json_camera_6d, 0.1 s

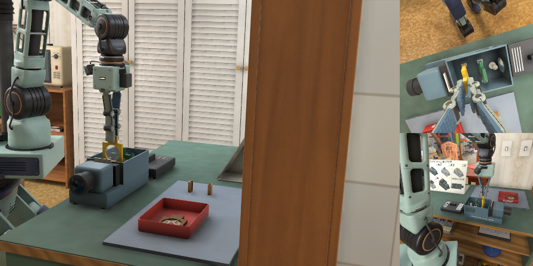R -235 2 1267, -3 98 21, 33 -18 93, 7. Camera 436, 3 -98 -21
{"arm": {"position": [-0.235, 0.002, 1.267], "rotation": [-0.945, -0.098, 0.313, 0.327, -0.185, 0.927], "gripper": 0.007}}

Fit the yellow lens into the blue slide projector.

{"arm": {"position": [-0.234, 0.004, 1.268], "rotation": [-0.945, -0.096, 0.313, 0.326, -0.184, 0.927], "gripper": 0.000}}
